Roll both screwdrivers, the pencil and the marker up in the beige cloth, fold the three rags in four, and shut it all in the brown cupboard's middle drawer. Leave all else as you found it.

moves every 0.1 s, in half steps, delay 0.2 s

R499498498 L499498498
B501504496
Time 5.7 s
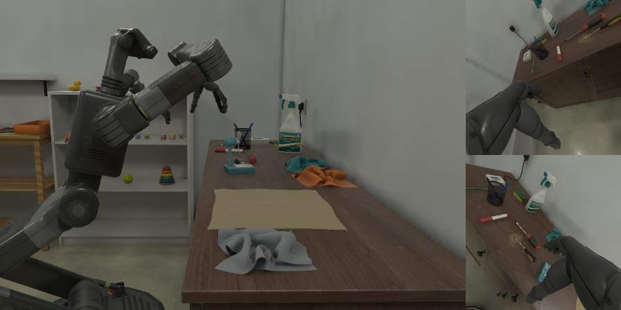C510 R482525606500600500593500536096t515488623i521606624m504606625r487607622l472604602e489485523 L417545682500600500407500464096t515512623i521394624m504394625r487393622l472396602e342552689

B502514485
B505527469
B508540455
B511549445
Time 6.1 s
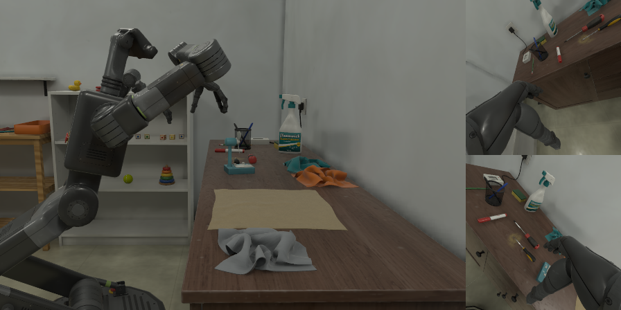C510 R483525606500600500595500532096t515488623i521606624m504606625r487607622l472604602e486485525 L421545684500600500405500468096t515512623i521394624m504394625r487393622l472396602e346552696

B512553441
B512554438
L501496496 B511551442
B510544450
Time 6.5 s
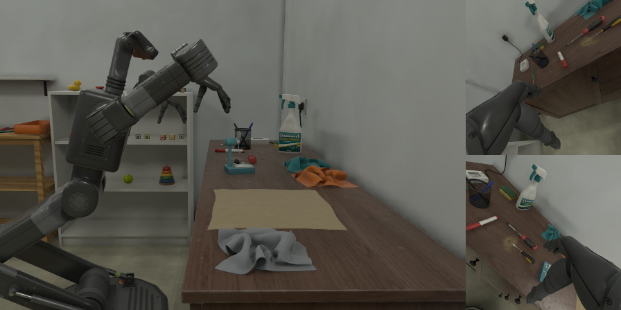C510 R487526612500600499599500513096t515488623i521606624m504606625r487607622l472604602e476485530 L441546701500600499401500486096t515512623i521394624m504394625r487393622l472396602e367552722

B508535461
B505522475
hold
hold
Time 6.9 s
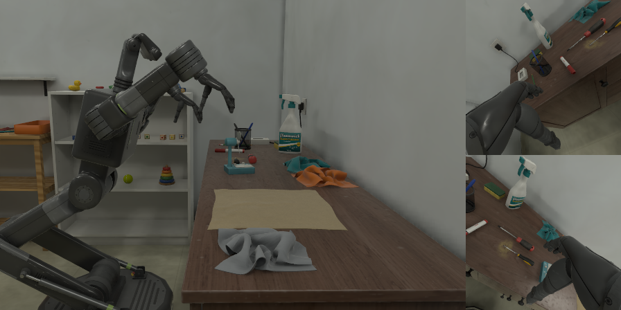C510 R490526615500600499600500503096t515488623i521606624m504606625r487607622l472604602e469486533 L454545708500600499400500496096t515512623i521394624m504394625r487393622l472396602e385551739

hold
hold
hold
hold
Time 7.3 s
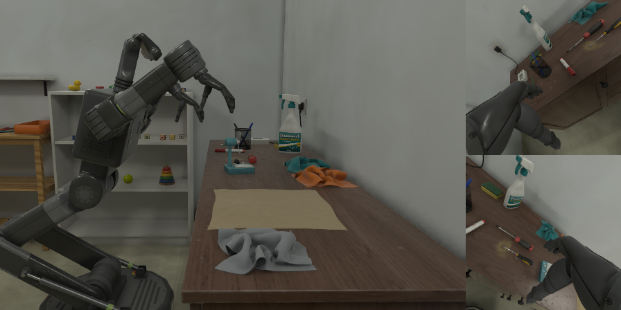C510 R489525613500600500600500504096t515488623i521606624m504606625r487607622l472604602e469485533 L453545706500600500400500496096t515512623i521394624m504394625r487393622l472396602e385551738

hold
hold
hold
R497498497
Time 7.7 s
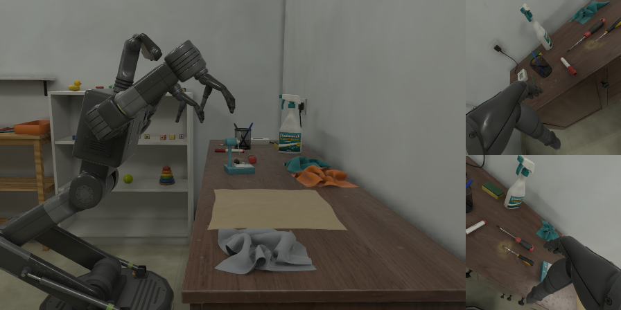C510 R490526614500600500600500504096t515488623i521606624m504606625r487607622l472604602e469485534 L453545707500600500400500496096t515512623i521394624m504394625r487393622l472396602e385552738

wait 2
R499500498
Re501494502 L499500498e491498496
Le484494494
Re496482499 Le477488494
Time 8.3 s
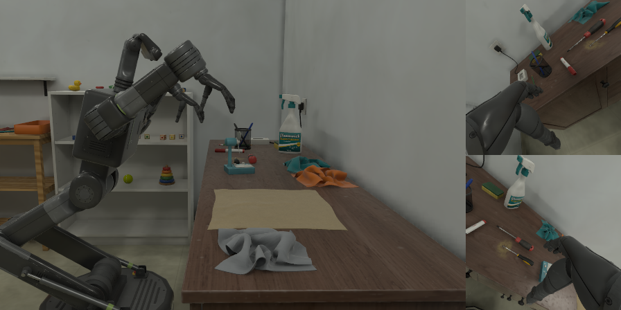C510 R490526614500600500600500504096t515488623i521606624m504606625r487607622l472604602e470485534 L454545707500600500400500496096t515512623i521394624m504394625r487393622l472396602e384551738

Re496484499 Le475486493
R499500498e496478499 Le473484491
Re494474500 Le470480490
Re494472500 Le468476488
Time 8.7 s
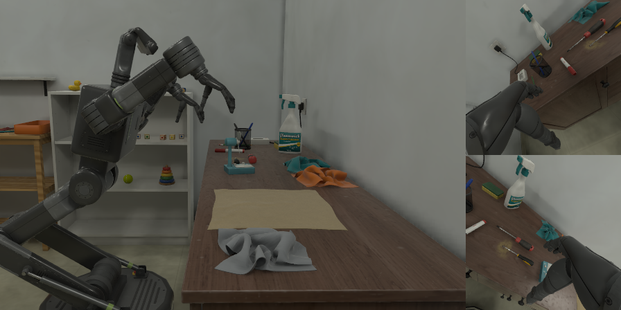C510 R490526614500600500600500504096t515488623i521606624m504606625r487607622l472604602e469482533 L453545707500600500400500496096t515512623i521394624m504394625r487393622l472396602e380549737

Re494472502 Le465476487
Re494470502 Le463472488
Re494470502 Le465472487
Re495470504 Le467470487
